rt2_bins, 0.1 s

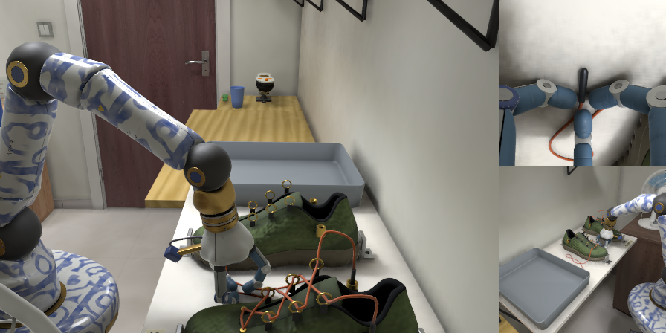R 525 -35 1076, 18 7 -98, 17 98 10, 15, tips 0 -15 132, 13 8 132, -14 8 133. Base. Camera 642 -643 1567, -15 92 -37, 99 17 1

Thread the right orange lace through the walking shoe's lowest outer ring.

0 128 128 128 128 128 128 240 128 130 127 126 127 127 129 127 128 128 128 128
